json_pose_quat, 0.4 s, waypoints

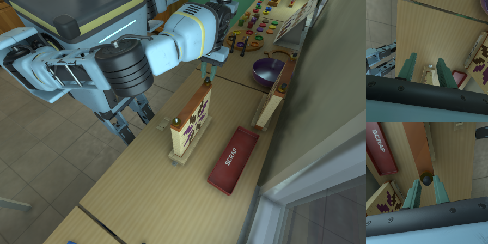R 405 120 308, -1 1 -100, -100 1 1, 26. L 329 390 344, 0 0 -100, 100 0 0, 42. Base. Camera 600 -377 733, -31 49 -81, 86 51 -2
{"right": {"position": [0.405, 0.120, 0.308], "rotation": [0.002, -0.705, 0.709, 0.007], "gripper": 0.026}, "left": {"position": [0.329, 0.390, 0.344], "rotation": [0.001, -0.707, -0.708, 0.001], "gripper": 0.042}, "base": [0.000, 0.000, 0.000]}

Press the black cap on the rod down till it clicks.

{"right": {"position": [0.405, 0.120, 0.301], "rotation": [0.002, -0.705, 0.709, 0.008]}, "left": {"position": [0.328, 0.390, 0.344]}}
